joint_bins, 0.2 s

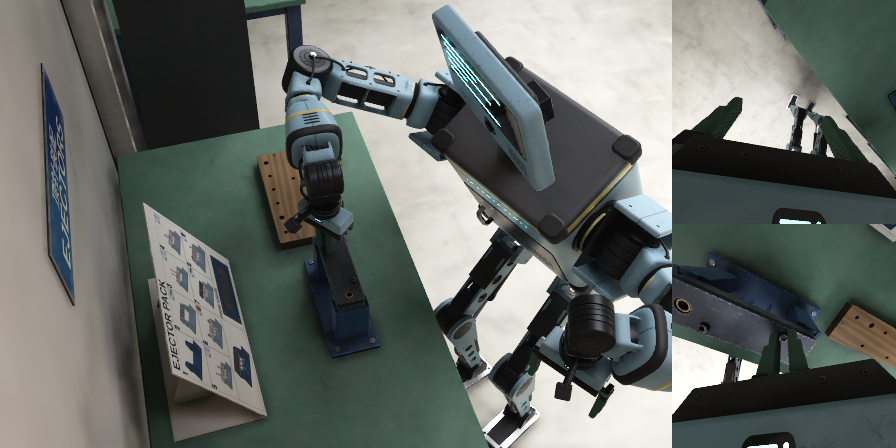R joints 144 46 -105 113 107 -87 49, 460 -205 165, 0 0 -100, 27 -96 0, 12. L joints 147 72 -84 115 -67 115 -122, 387 372 278, -1 0 -100, 17 -99 0, 110. Torso joints 375. Base. Camera 1078 646 1510, -38 -51 -77, -79 62 -1

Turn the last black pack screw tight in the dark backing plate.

130 128 125 127 130 130 209 0 128 128 128 128 128 128 128 255 128 128 128 128
